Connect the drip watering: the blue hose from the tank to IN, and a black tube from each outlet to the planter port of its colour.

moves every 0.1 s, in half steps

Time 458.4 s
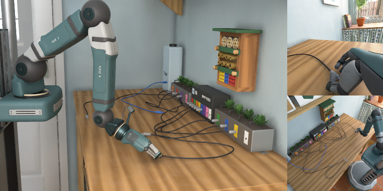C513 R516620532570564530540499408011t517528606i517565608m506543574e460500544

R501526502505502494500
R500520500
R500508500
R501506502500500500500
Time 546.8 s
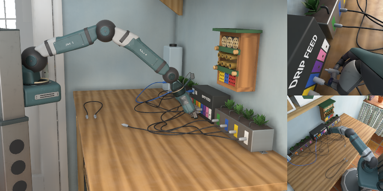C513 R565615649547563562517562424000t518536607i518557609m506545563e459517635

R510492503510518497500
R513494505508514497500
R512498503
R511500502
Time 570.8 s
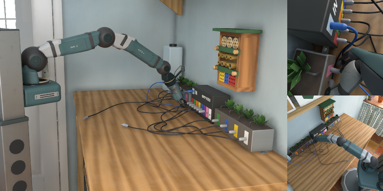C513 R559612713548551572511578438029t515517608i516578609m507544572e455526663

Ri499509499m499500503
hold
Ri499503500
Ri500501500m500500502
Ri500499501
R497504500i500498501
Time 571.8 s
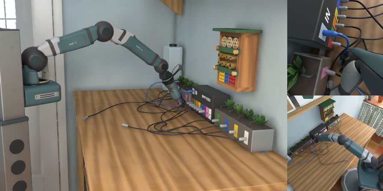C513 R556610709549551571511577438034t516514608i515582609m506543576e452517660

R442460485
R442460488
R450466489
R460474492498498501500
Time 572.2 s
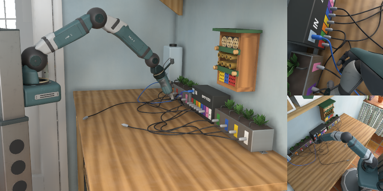C513 R543601705549550571511578438033t516514608i515580609m506543575e445502658

R478486496
R492494499
hold
hold
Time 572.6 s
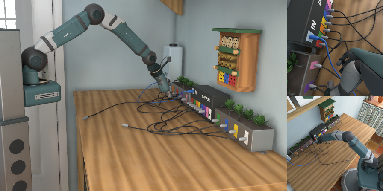C513 R540599705548551572511578438033t516514608i515580609m506543575e443499657

hold
hold
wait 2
R484496492499504508500t500496508i500508513
R466490483495508521500t500490515i500510516
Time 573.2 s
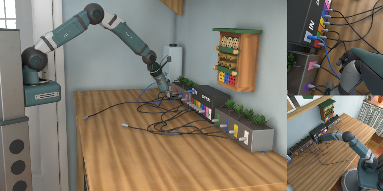C513 R538598704547553570507577437037t516512612i515584617m506543575e443499657

R448484476492512530500t498489514
R440482474490516537500t500491509i500505505
R435484471488518541500t501497502
R431484469486518542500t502498501
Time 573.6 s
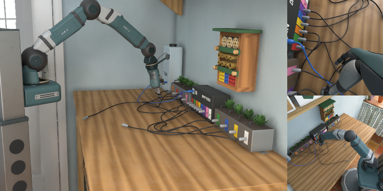C513 R527596698540567563483572433051t516502624i515592625m506543575e439494656

R429486470485518540500t501499500
R429488470483518542500t499499500
R429490470482518540500
R427490466480518541500
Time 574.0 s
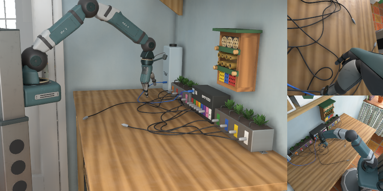C513 R511594691526583550456556430052t516501624i515592626m506543575e437491655

R423494464479516540500
R418498465478516538500
R412502463479514532500
R405506460483510527500
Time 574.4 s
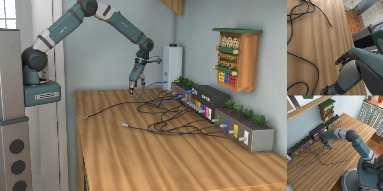C513 R491594682507594533435530430052t516501624i515592626m506543575e435490655

R401510458488506518500
R401514458493502510500
R399516459
R400516461498498504500
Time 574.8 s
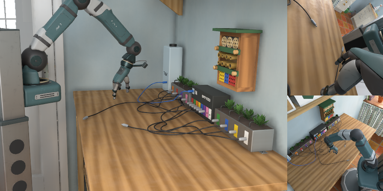C513 R471597673502596529432523430052t516501624i515592626m506543575e428482652

R400516461
R400518461
R400518461498498501500
R403518461498496501500
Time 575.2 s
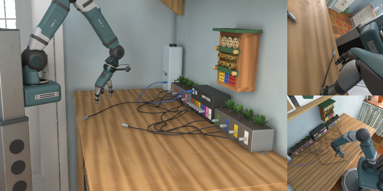C513 R450601665501596529433522429052t516501624i515592626m506543575e418475649

R410516464501496502500
R417514466501496502500
R431512473498496501500
R450508482
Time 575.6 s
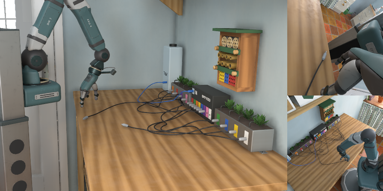C513 R435604659500596529435522427052t516501624i515592626m506543575e410471646

R473504490
R492502496501498502500
hold
R500500500500500500500
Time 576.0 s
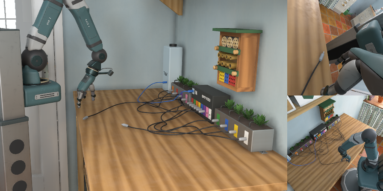C513 R432604658499596529436522426052t516501624i515592626m506543575e409470645

hold
R500500500
R503502498
R513514488500508500500
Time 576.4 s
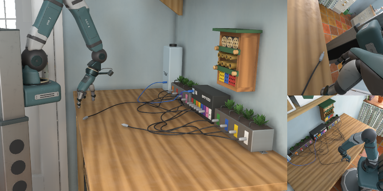C513 R432605658499596529435522427052t516501624i515592626m506543575e409471645

R521526478498516501500
R523534474498516501500
R519536479500512500500
R509536489500508500500
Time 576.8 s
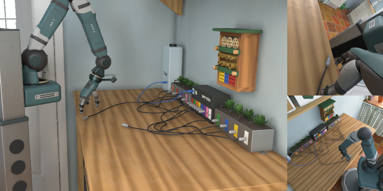C513 R436611653501596529428521433052t516501624i515592626m506543575e417474645

R506532495
R518522494500506500500
R532510489500512500500
R541502485499514498500
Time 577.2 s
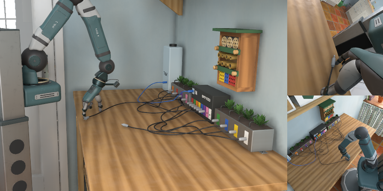C513 R441616651503596528424520438052t516501624i515592626m506543575e424478645

R547500486500514500500
R549500487500512500500
R549500489500510500500
R549500492499508498500
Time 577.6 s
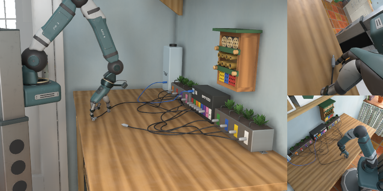C513 R451616648505596528419520445052t516501624i515592626m506543575e428480642

R547500493500508500500
R550500494500506500500
R551500495500506500500
R550500498
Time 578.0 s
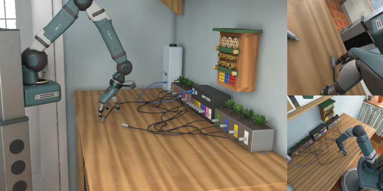C513 R462616646506596527417520449052t516501624i515592626m506543575e433484641

R549500499500504497500
R550500501
R550500504500502500500
R549498507500502500500
